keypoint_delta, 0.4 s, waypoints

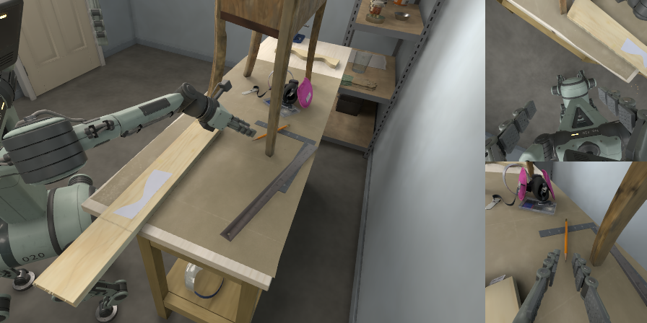R 55 506 728, 70 59 40, 50 -1 -86, 26. L -342 284 780, 0 100 0, 39 0 -92, 116. Camera 558, 5 66 75, 100 -8 0

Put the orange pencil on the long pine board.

R542532524501501498499502497 L500500500499499500500500500
